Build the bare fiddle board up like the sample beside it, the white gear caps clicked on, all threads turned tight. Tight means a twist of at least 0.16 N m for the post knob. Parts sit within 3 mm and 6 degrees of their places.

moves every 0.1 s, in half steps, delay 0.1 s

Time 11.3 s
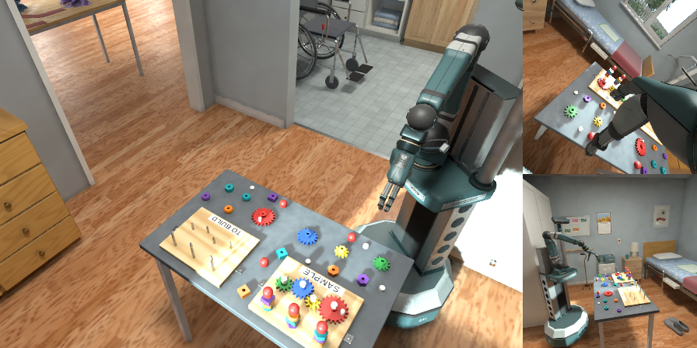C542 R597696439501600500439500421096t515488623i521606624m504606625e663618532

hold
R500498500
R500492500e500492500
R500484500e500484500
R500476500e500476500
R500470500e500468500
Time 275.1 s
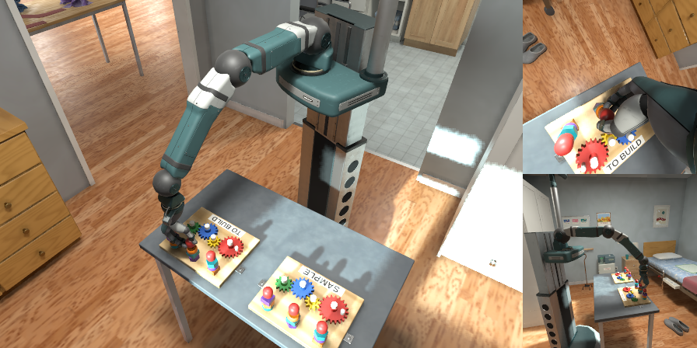C542 R443730423556580478426560529025t515526624i521566625m505567625e482613478

R507498514500618500500
R508498512500618500500
R510498511501618498500
R512498507501618498500
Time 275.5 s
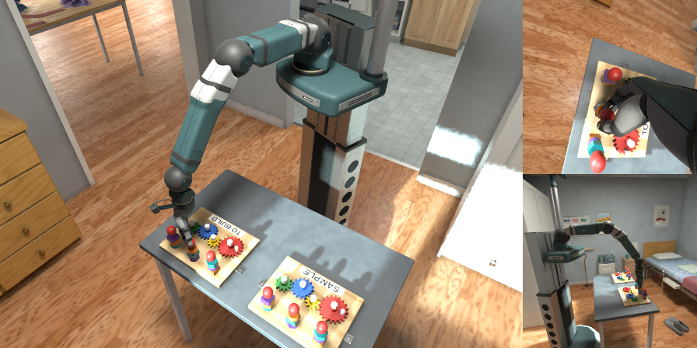C542 R443730424520580443473560575025t514526624i521566625m505567625e483605477

R514500504501618498500
R514498502500610500500
R510498502500572500500t503511498m500496499
Rt503510498
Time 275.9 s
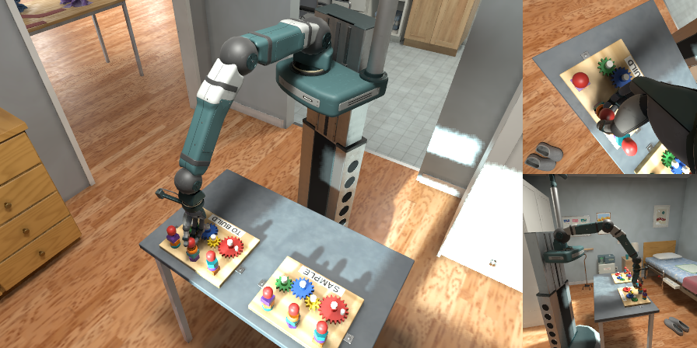C542 R443730425473580446535560572025t515527624i521566625m505568625e486603475

Rt502508498i500496499m500497499
R501500503500500500500t502509498
Rt502510498i499495499m500496499
Rt502511498
Rt501509498i500496499m500497499
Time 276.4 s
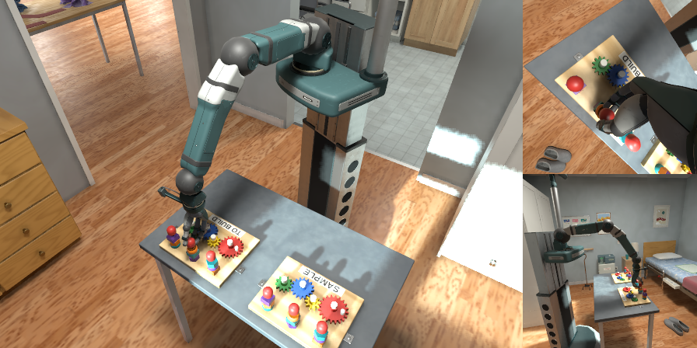C542 R444730425470580447539560569025t516526624i521566625m504568625e487603474

R499498502500498500500t500503500i500499500m500499500
R499498502500492500500t500499500i501501500m500501500
R497498503500472500500t500497500i500503500m500504500
R493498501500446500500t500496500i500504500m500504500
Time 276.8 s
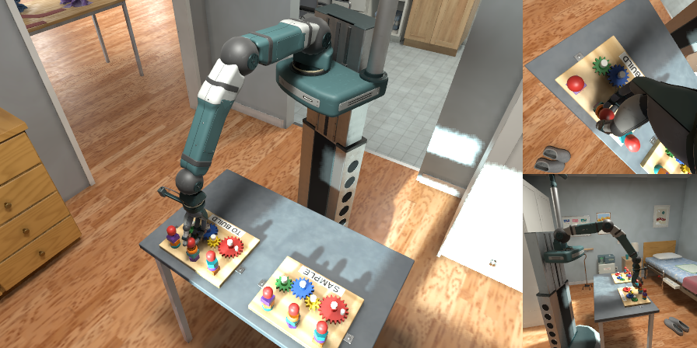C542 R444730425472580447537560570027t516525625i521567626m504568626e487603474

R489498500500414500500
R488500497500392500500m500501500
R486500496500380500500i500501500
R488500493500378500500
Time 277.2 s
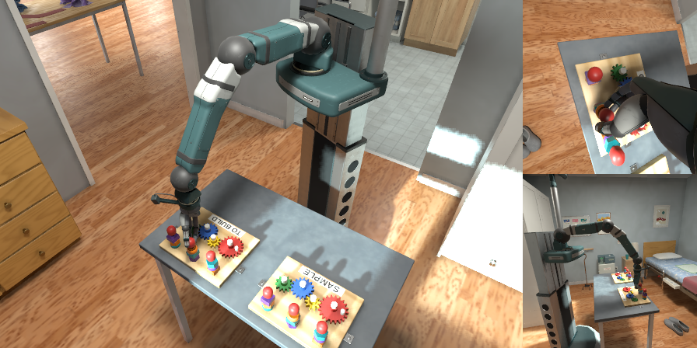C542 R443730424504580440494560580034t516522625i521571626m504572626e484604476

R491500490500378500500
R494500489500378500500
R495500487500380500500
R497500486499378502500
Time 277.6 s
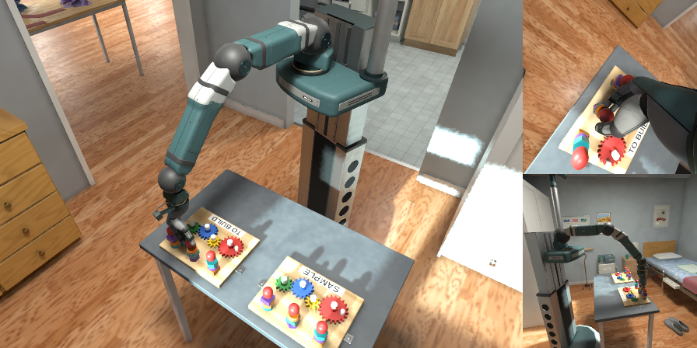C542 R443730423549580465435560547035t516522625i521571626m504572625e482610478

R499500487499378502500
R504500486500378500500
R507500488500378500500
R510500491500378500500
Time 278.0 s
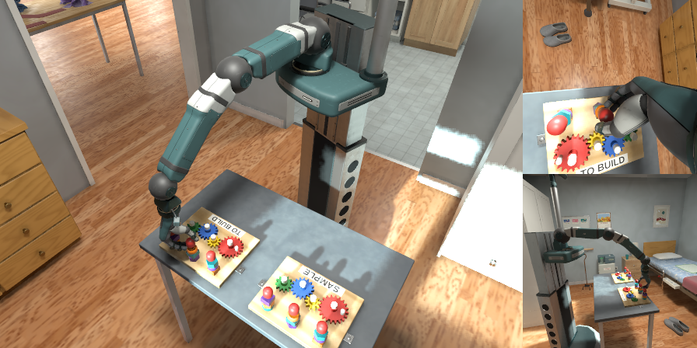C542 R443730422558580515423560480035t516522625i521571626m504572625e482619477

R512500492500378500500
R513500495500378500500
R514500497500380500500
R514498502500380500500
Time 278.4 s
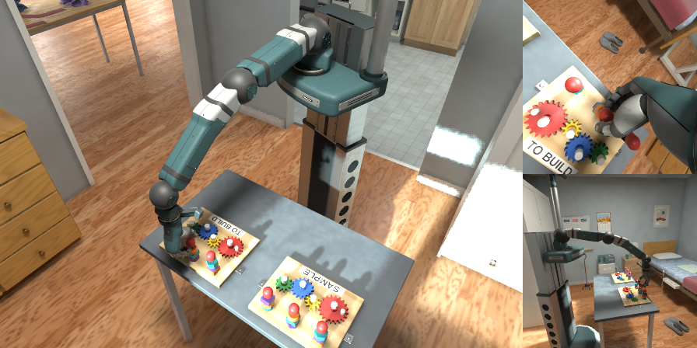C542 R444730422525580555467560427035t516522625i521571626m504572625e486625474

R513498506500378500500
R512500507500378500500
R511500509500380500500
R508500512500380500500
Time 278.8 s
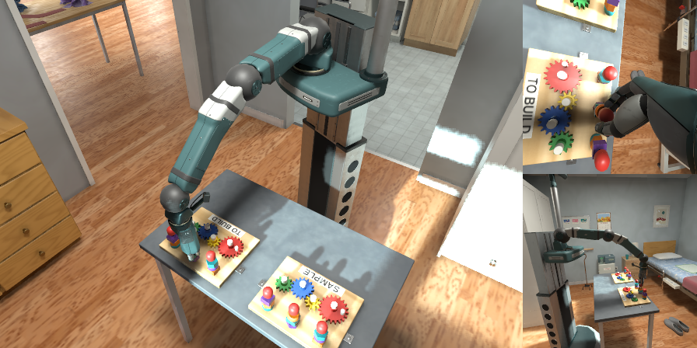C542 R445730423474580554534560428035t516522625i521571626m504572625e489619472

R505500513500378500500
R503500514500378500500
R503500514503378499500
R496498514503378499500
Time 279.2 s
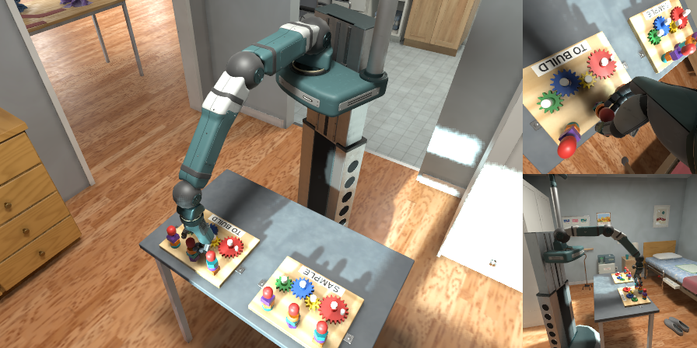C542 R445730424441580515577560480034t516522625i521571626m504571625e490610471

R493498512500378500500
R493500512500386500500
R495500507500426500500
hold
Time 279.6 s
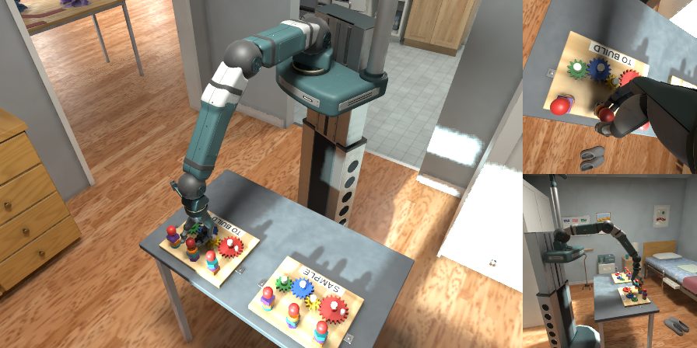C542 R444730425451580465565560546035t516522625i521571626m504572625e489604473

hold
R500500500
Rt500507500i500494500m500495500
R500500500500502500500
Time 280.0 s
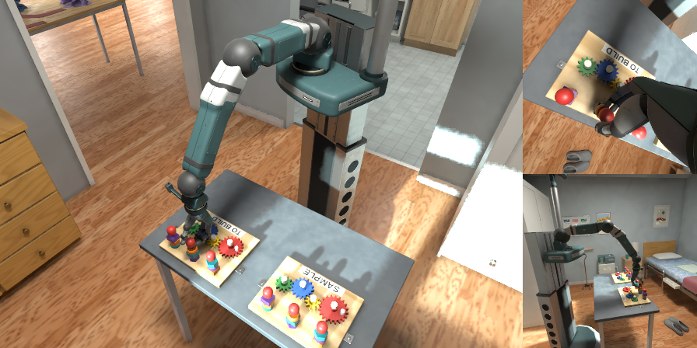C542 R444730425455580460559560553034t516522625i521571626m504571625e488603473

R500502500500506500500t499507500i500494500m500495500
R501500498500514500500t500503499i500498499m500499499
R503500499500524500500t500507498i499496499m500498499
R504500495500546500500t501511497i499494498m500497499
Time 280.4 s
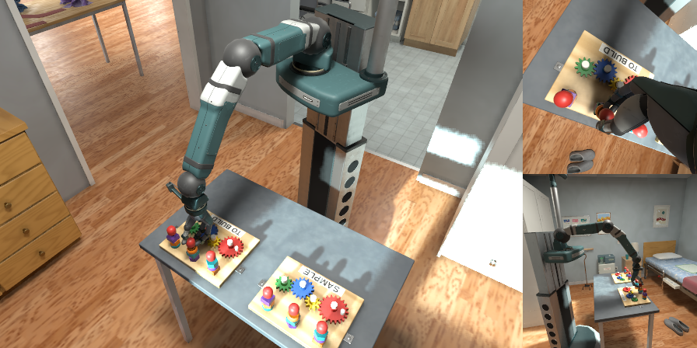C542 R444730425453580463563560549027t515526625i522567626m504568626e488604473

R505500493500570500500t501512497i499493498m500496499
R507500490500592500500t501510498i500494499m500497499
R506500487500608500500t501508498i500495499
R502500486500616500500
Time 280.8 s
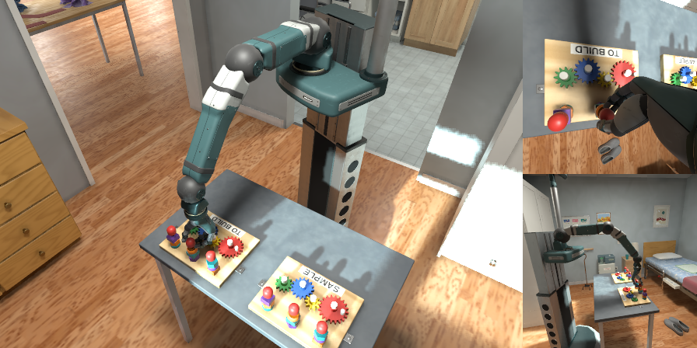C542 R445730425440580493579560509025t515527625i521567626m504568625e490607471

R500500485500618500500
R497500486499620502500
R493500486499620502500
R490498489499618502500
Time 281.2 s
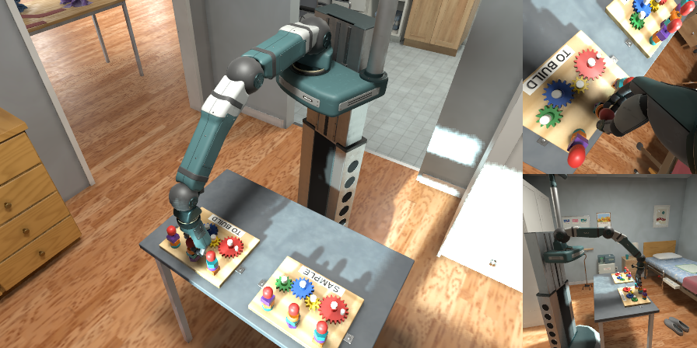C542 R445730424456580541559560446026t515526624i522566626m504568625e490615471

R489500491499618502500
R486500492499618502500t501510498i499494498
R485498495500618500500t501509498i499495498
R485498500500620500500t501510498i499494498
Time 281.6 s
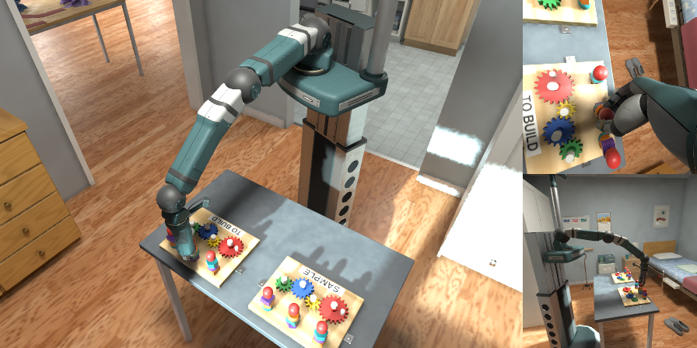C542 R445730423501580560499560420026t516527624i522567625m504568625e488623473

R484498502499620502500
R485498504499618502500t500511497i499493498m500497499
R488498508499618502500
R489500510500618500500
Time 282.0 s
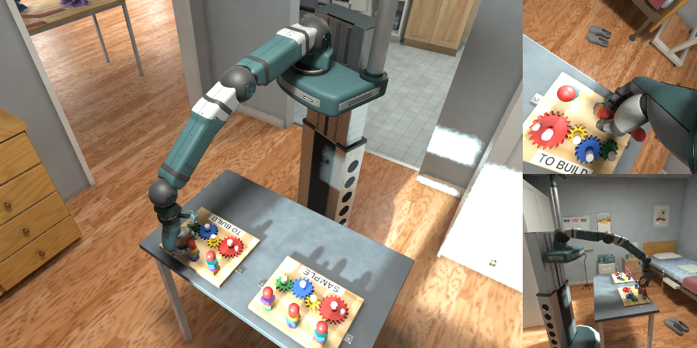C542 R444730422546580539439560449025t516527624i521567625m504568625e484624475

R490498513500618500500
R494498515500618500500
R497498516500620500500
R500498515500618500500
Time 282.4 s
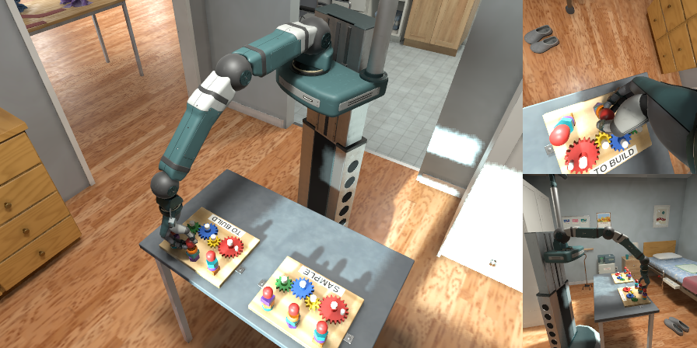C542 R443730423559580490421560513025t515527624i521566625m504568625e482615477

R504498517500618500500
R506498516500618500500
R510498513500618500500
R512498512501618498500
